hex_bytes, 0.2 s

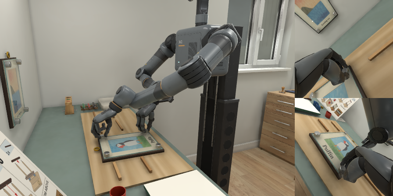R -7 383 915, -2 100 -2, -75 -3 -66, 13, tips 16 31 123, 25 62 124, 6 59 124, -14 43 57. L -212 382 844, -3 100 -2, 95 3 30, 13, tips 17 -31 123, 25 -61 125, 6 -60 124, -14 -43 56. Base. Camera 425, 0 23 97, 100 0 0

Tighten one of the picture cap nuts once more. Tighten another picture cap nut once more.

7FD7F77F98027FB8BBFFF8008008008008008008008008008008008008007FF7F58028018BCFFF800800800800800800800800800800800800800800800
